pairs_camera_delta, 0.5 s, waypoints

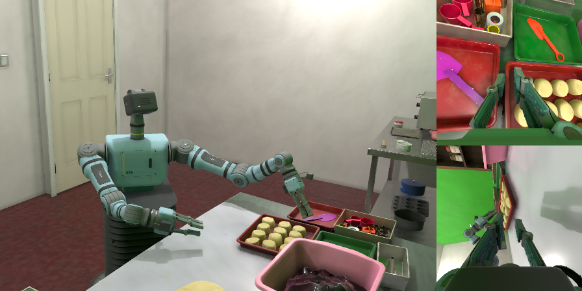R -77 298 1514, 95 26 19, -30 93 23, 23. L 356 267 1686, 39 90 -19, -44 0 -90, 18. Camera 781, 4 -96 -27

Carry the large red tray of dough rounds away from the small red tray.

R: position x=-1 y=+12 z=+4 | L: position x=-1 y=+11 z=+4
